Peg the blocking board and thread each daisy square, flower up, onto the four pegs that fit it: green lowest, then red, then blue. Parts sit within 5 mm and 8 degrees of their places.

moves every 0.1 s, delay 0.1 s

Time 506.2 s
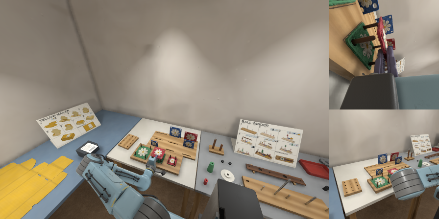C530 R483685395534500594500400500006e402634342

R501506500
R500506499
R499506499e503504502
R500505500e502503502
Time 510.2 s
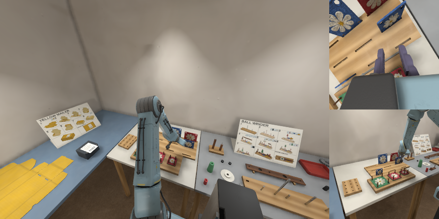C530 R531669420543580542569500428030e481560363

R528498529502522522500e513519515
R529497529501524522500e519523516
R529498528500526522500e528525516
R527498528498527521500e533528515
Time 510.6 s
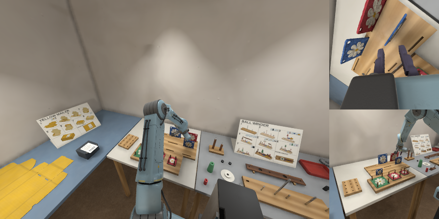C530 R544667433527591531536520409030e488567369

R526498527497528519500e532534517
R523499524496527517500
R518501521496524514500
R516502517496522512500
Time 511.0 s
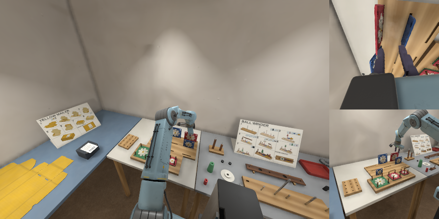C530 R555667444512598518491519402030e501582376

R512503514496518509500
R508505510497512506500
R503509505499505503500
R501509502500501501500
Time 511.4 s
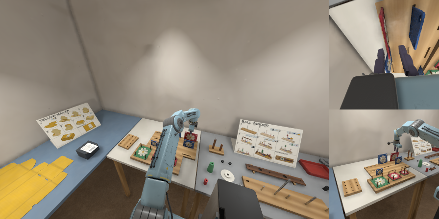C530 R559669449504599510466511406030e511598380

hold
hold
R500500500
hold
hold
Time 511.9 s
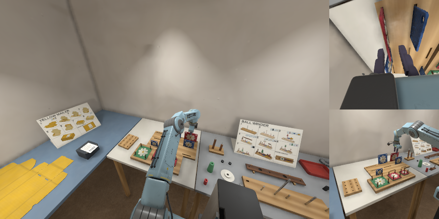C530 R559670450503599510466511407030e512600380

R501507500
R501514501500500499500
R500516500499500499500
R499512499499500500500
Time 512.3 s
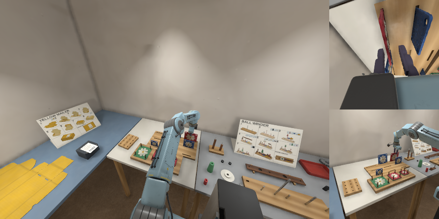C530 R559674450504599510466511406030e512602380

R500507499
hold
hold
R500500500500500500470
R500500500
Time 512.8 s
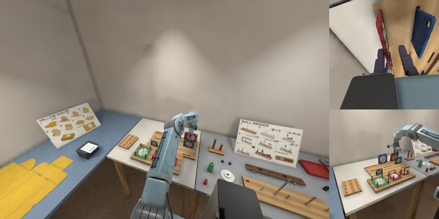C530 R559677450504599509466510406030e512604381

hold
hold
hold
hold
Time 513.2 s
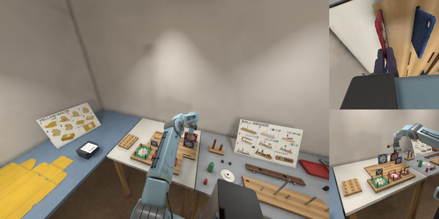C530 R559677450504599509466510406006e512604381

R500499500
R500496500
R500492500
R499486499
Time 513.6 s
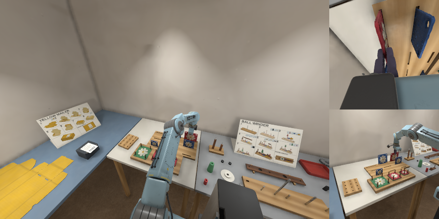C530 R559676450504599509466510406006e512603381

R499481501501499500500
R498475516509496497500
R495471533517492493500
R483471541521485490500
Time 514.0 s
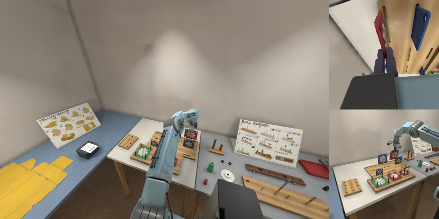C530 R559668452505599515469516406006e511598380

R470473541522479489500
R456476535521473487500
R446480527518470485500
R439484517514470481500
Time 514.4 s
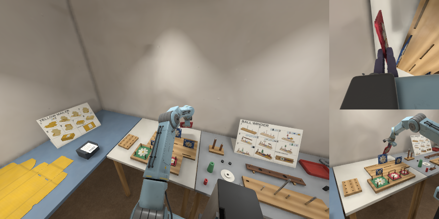C530 R547657469510588547502547412006e503587378

R436488507512470477500
R437491496509473474500
R439495488507475472500
R441499479506478469500
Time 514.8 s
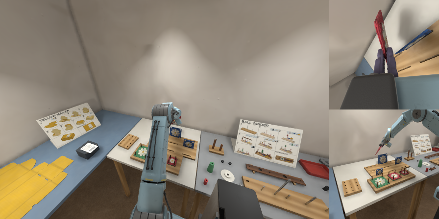C530 R520651472511573567555552434006e495572371

R445503472506480467500
R449506466505482466500
R453509463504484466500
R458511461504487466500
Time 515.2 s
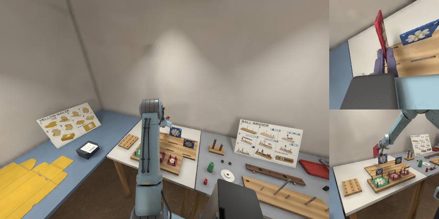C530 R496652460521560578590519461006e480562365

R461512459503488464500e434509489
R463514458502490464500e432516488
R464516456502492463500e428524486
R465518456501493463500
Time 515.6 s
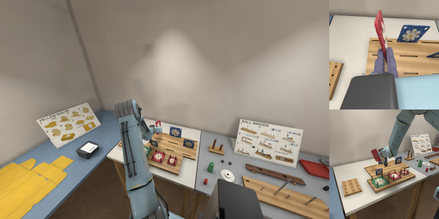C530 R478657442532542585593471480006e453565360

R466521456500493462500
R467524456499493461500
R467526457499494462500e432556467
R470528460498494462500e442559465
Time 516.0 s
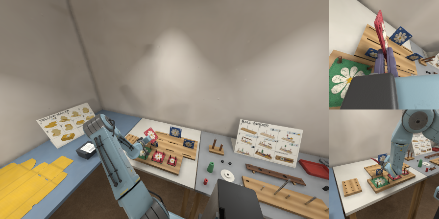C530 R463666422539521589564424490006e421582350

R473530464497493462500e451561465
R478529472497494467500e464555470
R484527480498495473500e476549477
R491520489499496483500e486532486
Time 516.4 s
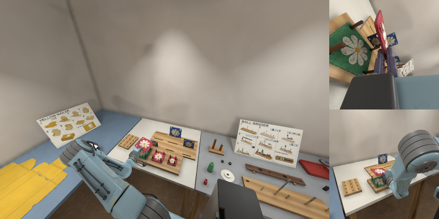C530 R451678406537504593515401498006e400606335

R496511496e495516495
Re499505499
R500502501
hold
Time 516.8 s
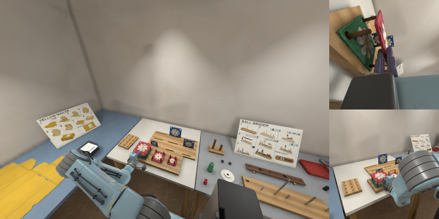C530 R448684403534499594500400499006e396615332

hold
hold
hold
R500502500499500500500
R501504501
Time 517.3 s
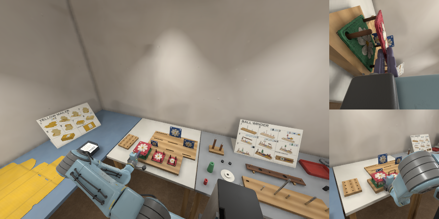C530 R448684403534499594500400499006e396615332

R501506501499501500500
R500506501
R500506500
R500506500
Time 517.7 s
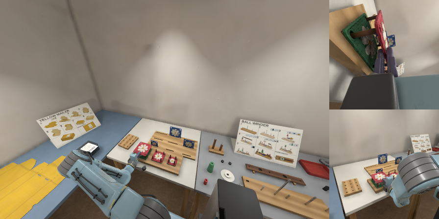C530 R449687404535500594500400500006e396616333

R500505500
R500505500
R500506500
R500506500
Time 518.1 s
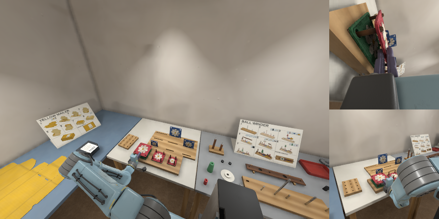C530 R449689404535500594500400500006e396619333

R500506500
R500505500
R499504500
hold
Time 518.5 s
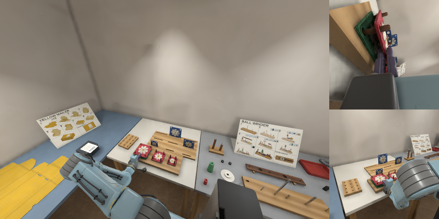C530 R449691404535500594500400500006e396621333

hold
hold
R501500500500500500524
hold
R500500500
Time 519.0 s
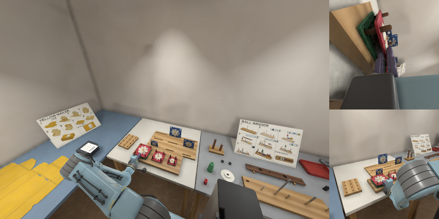C530 R449692404535500594500400500008e396622333

hold
hold
hold
R499500498
R499499496
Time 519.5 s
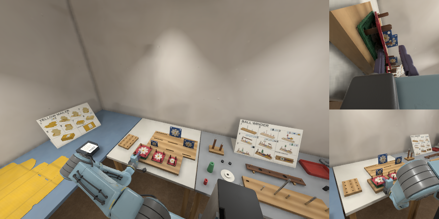C530 R448692404535500594500400500030e396622333

R498499493
R496500490
R495499488
R495497487e496496491
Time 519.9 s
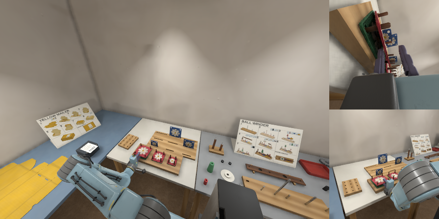C530 R447692401535500594500400500030e395622330

R497494487500501505500e498488494
R500490489500502515500e501477498
R502487491499504524500e506463504
R505484495498506531500e513453510
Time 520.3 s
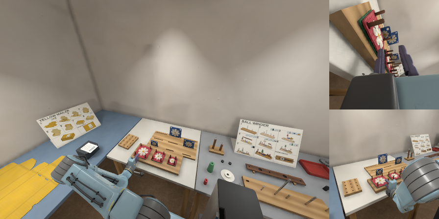C530 R446689395535504593510401500030e394616327

R508484500497508535500e523445519
R510485504495509536500e534440527
R512486509493511537500e545437532
R514489514492512536500e556441535
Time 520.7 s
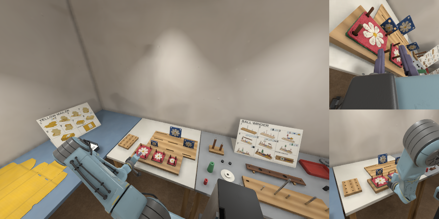C530 R449682395538527588558418501030e403593335

R515492518490513535500
R516494522488515534500
R516495524487517532500
R516497526486518530500
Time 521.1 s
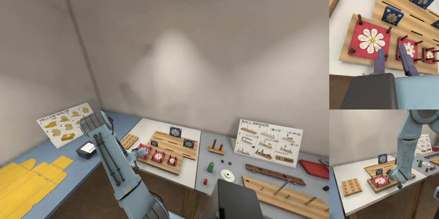C530 R456679402532559575591459493030e430569349

R515498526486519528500
R513499523487520525500
R512500522488520523500e526496509
R511501521490520521500e506504506
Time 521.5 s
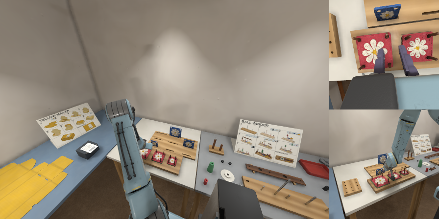C530 R462678413520583553595496469030e452560356

R510501520492521519500e488511504
R507500519492523518500e483515505
R509500522492528518500e484520509
R512501521491533516500e483526512
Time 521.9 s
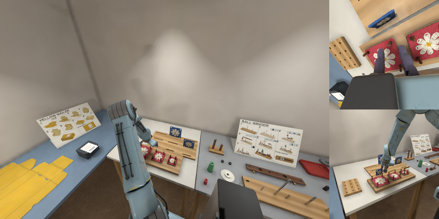C530 R466678422508593536578517439030e451564358

R511501520490535514500e483530513
R510500518490535511500
R510501515489536509500
R507502512489536507500
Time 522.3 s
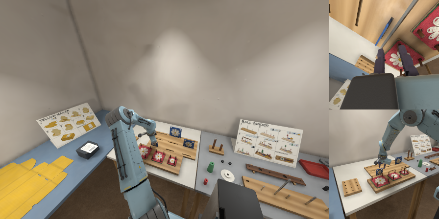C530 R471678431502598520533518407030e444576364

R506503510490535505500
R505503508492531503500
R504505505493526502500
R502507503495518501500
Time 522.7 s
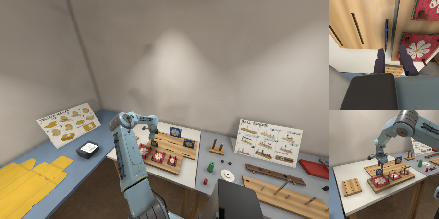C530 R474679436501600504482504402030e442589369

R501509502
R501508500500502500500
R500504500
R500502500
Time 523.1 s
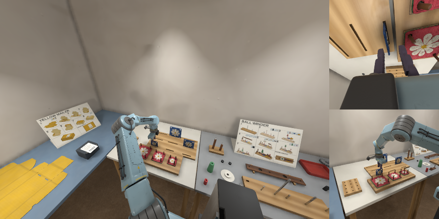C530 R474682436501600500465500406030e443594372

hold
hold
hold
R500507500
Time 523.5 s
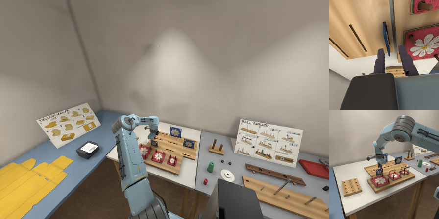C530 R474682436501600500465500406030e443594372

R499515500500499501500
R499516498
R498512495
R498506496
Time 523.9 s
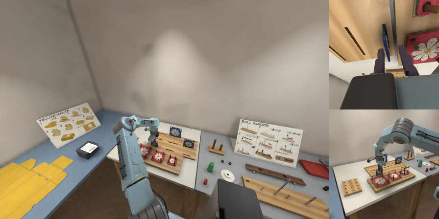C530 R474688436500600500466500406030e443597373

hold
hold
hold
R500500500500500500470
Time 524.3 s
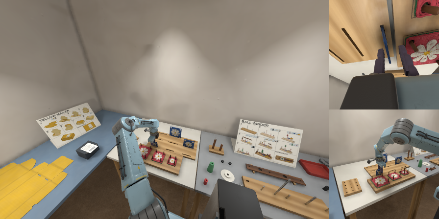C530 R474689435500600500466500406030e443597373

hold
hold
hold
hold
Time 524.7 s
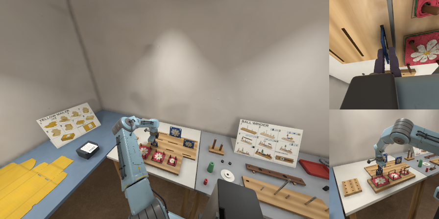C530 R474689435500600500466500406007e443597373

hold
hold
R500496500
R500492500
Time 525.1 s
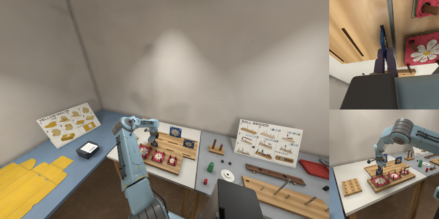C530 R474689435500600500466500406006e443597373

R500486500
R501482500501499500500
R505483498503493497500
R509485496505485495500
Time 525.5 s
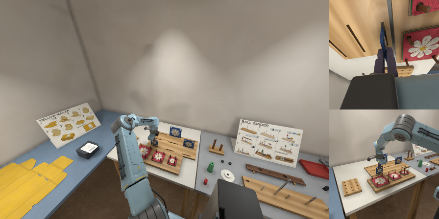C530 R474682435500600501468501405006e443593371

R513489493507477492500
R516491492508472490500
R518492490508469487500
R520493488508468485500
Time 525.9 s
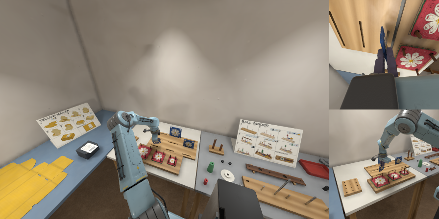C530 R480678432510598514505514401006e442584367

R521494486507468484500
R521495486506469483500
R519497487504472482500e519476493
R519498486503475481500e525478495
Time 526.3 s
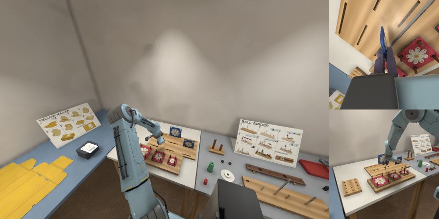C530 R489675426523592532554516417006e448571362

R518498485503477481500e536478498
R519497485504478480500e534482499
R518497485505478479500e520491500
R515499485506477478500
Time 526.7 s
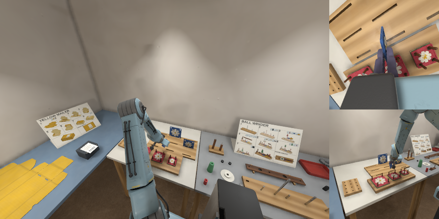C530 R498675420535581546581498442006e461562361

R516499483507476476500e497508505
R515500482508477475500e476521508
R513501481507477473500e454539511
R512502481507478471500e446553513
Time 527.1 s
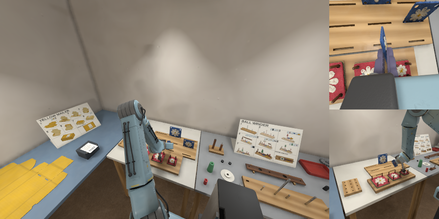C530 R505674412541561568591470472006e459566363

R511502480507480470500e455560514
R510503480506482469500e465565514
R509503480505485469500e468571510
R508505480505486467500e469578507
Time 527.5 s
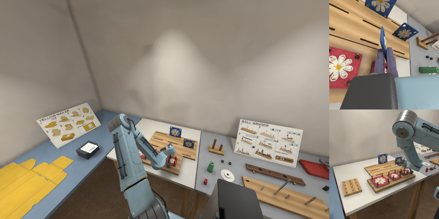C530 R509675403540537584574433494006e440589369

R505506480504488467500e477577502
R504507479503490467500
R503508479503492468500
R502508480502494470500e492561491
